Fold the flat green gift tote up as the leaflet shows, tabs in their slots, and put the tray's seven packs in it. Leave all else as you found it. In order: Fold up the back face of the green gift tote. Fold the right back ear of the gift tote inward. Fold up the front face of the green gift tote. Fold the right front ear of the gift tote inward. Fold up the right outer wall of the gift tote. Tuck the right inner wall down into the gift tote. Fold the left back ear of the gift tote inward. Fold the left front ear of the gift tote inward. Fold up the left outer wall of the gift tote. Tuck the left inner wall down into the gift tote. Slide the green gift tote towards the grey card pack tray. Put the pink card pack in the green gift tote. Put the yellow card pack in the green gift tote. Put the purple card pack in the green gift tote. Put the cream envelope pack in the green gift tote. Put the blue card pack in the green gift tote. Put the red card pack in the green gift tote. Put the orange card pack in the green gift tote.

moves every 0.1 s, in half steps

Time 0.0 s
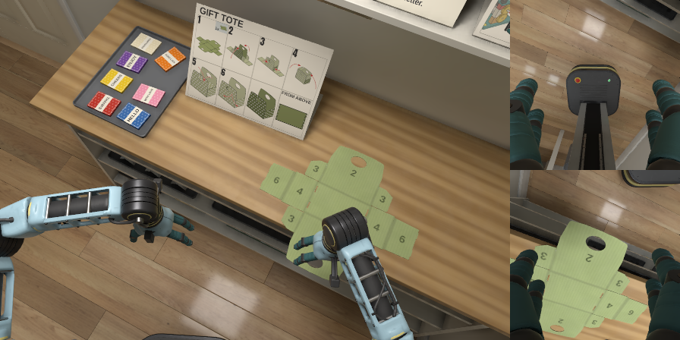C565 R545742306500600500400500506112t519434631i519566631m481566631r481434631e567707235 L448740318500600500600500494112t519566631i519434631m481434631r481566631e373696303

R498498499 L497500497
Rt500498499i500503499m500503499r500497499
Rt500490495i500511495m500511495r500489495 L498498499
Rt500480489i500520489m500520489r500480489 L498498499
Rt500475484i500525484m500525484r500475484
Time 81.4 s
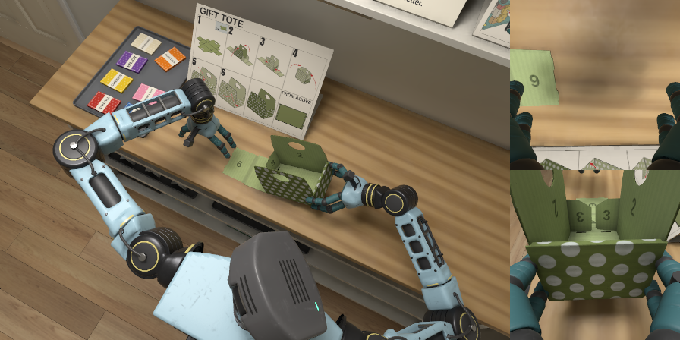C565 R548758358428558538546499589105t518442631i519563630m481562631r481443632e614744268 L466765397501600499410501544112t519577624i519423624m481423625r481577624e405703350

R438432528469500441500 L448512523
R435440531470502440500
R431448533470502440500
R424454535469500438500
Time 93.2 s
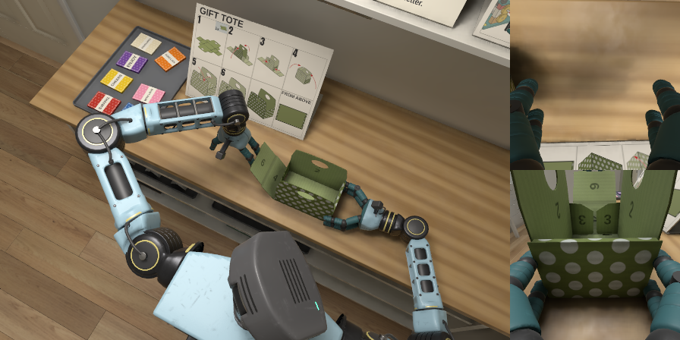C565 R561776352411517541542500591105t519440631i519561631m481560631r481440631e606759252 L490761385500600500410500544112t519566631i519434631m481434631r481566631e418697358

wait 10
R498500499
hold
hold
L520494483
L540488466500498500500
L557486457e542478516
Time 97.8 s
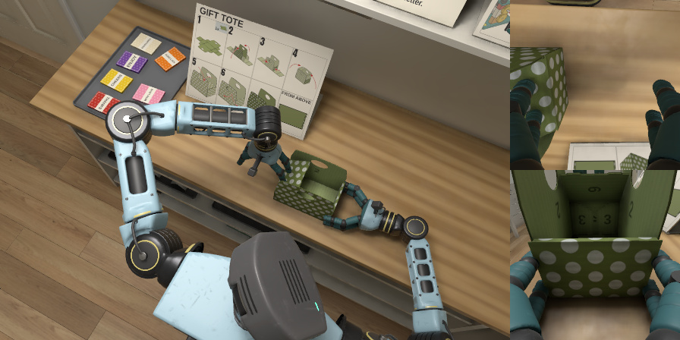C565 R561776351411517542542500591104t519441631i519561631m481560632r481441632e606759252 L510760373500600500409500542112t519566631i519432630m481431630r481566631e435693364

L501534498i500502501
Lm500502501
L498510499i500504502m500503501
Lm500504501
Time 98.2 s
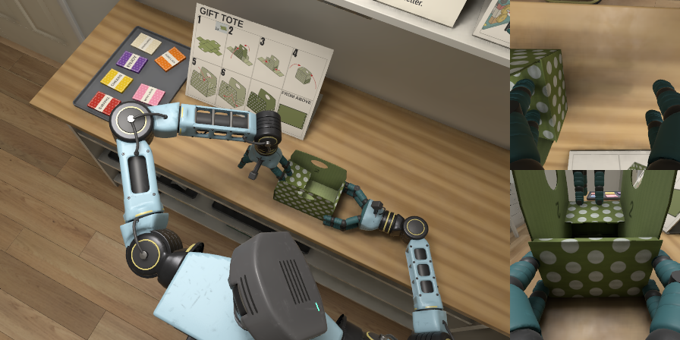C565 R561776351411517542542500591103t519442631i519561631m481560632r481442632e606759252 L510764373500600500409500542112t519566631i519432630m481431630r481566631e435694364

Li500504502m500504501
Lm500504502
L498500499t500497500i500507501r500496500
L511500494t500495500m500504501
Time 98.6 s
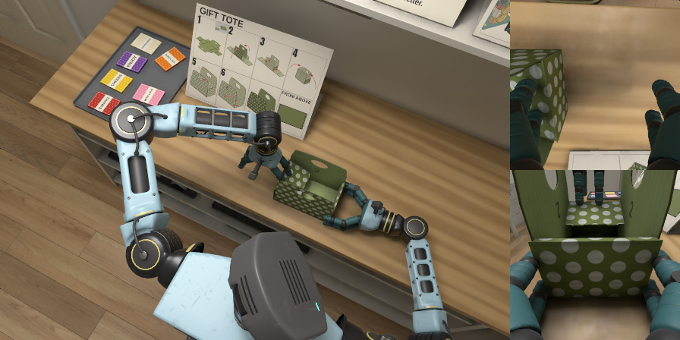C565 R561776351411517542542500591103t519442631i519561631m481560632r481442632e606759252 L510764372500600500409500542112t519565631i519434630m481433631r481564631e435694364

L526502486t500495500m500508501r500495500
L538508480t500495500i500506500m500510500r500495500
L544518477t500495500i500509500m500508500r500492500
L538530480t500495500i500505500r500495500
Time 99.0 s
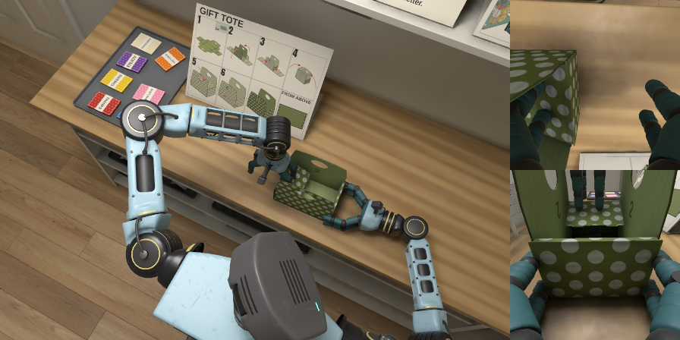C565 R561776351411517542542500591103t519442631i519561631m481560632r481442632e606759252 L517766369500600500409500542099t519558631i519442631m481443631r481557631e441694365

L530542484t500492500i500508500m500508500r500493500
L516548490t500498501i500504501m500504501r500497501
L504548495t500494501i500510501m500510501r500491501e514514505
L493536502
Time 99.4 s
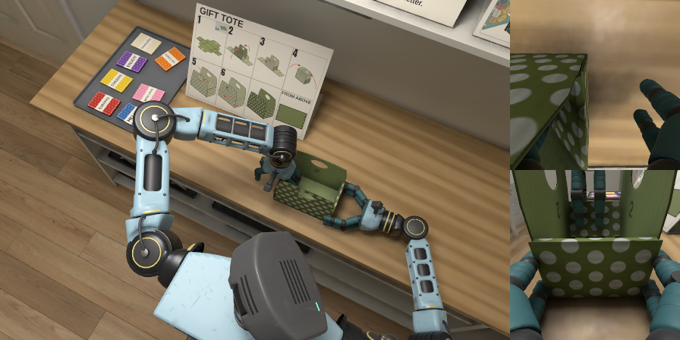C565 R561776351411517542542500591103t519442631i519561631m481560632r481442632e606759252 L520774368500600500409500542087t519552632i519449632m481449632r481551632e446697366

L483524507t500495500i500509501m500509501r500492501
L475510510t500496500i500507500m500507500r500494500
L467502514t500496500i500506500m500506500r500494500
L464494514t500495500i500507500m500507500r500494500
